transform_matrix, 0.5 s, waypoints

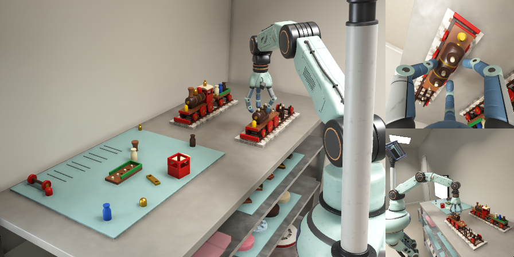R 434 -476 122, -5 0 -100, 100 0 -5, 55, tips 0 -35 147, 31 18 147, -31 18 147. Base. Camera -183 981 683, 50 -78 -39, -84 -54 1
matrix: -0.004 0.999 -0.049 0.434 1.000 0.004 0.003 -0.476 0.003 -0.049 -0.999 0.122; gripper: 0.055; thumb: 0.000 -0.035 0.147; index: 0.031 0.018 0.147; middle: -0.031 0.018 0.147
base: 0.000 0.000 0.000

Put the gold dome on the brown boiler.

matrix: 0.034 0.992 -0.119 0.443 0.999 -0.029 0.045 -0.374 0.042 -0.120 -0.992 0.138; gripper: 0.030; thumb: 0.000 -0.025 0.146; index: 0.021 0.012 0.146; middle: -0.020 0.012 0.146
